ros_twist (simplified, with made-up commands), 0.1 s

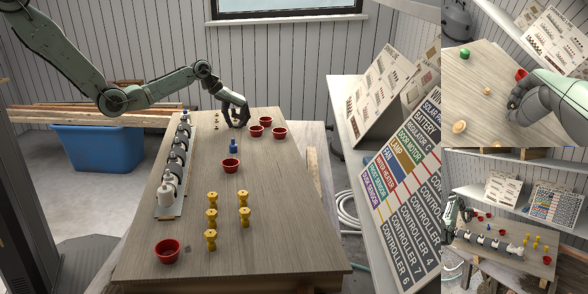R 730 131 741, 0 0 -100, 97 -25 0, 20, tips 20 36 149, 31 75 150, 8 73 150, -13 50 72. Base. Camera 396 -1098 1264, 19 88 -44, 97 -24 -7

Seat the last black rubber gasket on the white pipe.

twist: {linear: {x: -0.037, y: -0.049, z: 0.092}, angular: {x: 0.00, y: 0.00, z: 0.00}}
gripper: {position: 0.005}
thumb: {thumb_x: 0.000, thumb_y: 0.000, thumb_z: 0.000}
index: {index_x: 0.000, index_y: 0.000, index_z: 0.000}
middle: {middle_x: 0.000, middle_y: 0.000, middle_z: 0.000}
ring: {ring_x: 0.000, ring_y: 0.000, ring_z: 0.000}
cmd_vel: {linear: {x: 0.000, y: 0.000}, angular: {z: 0.00}}
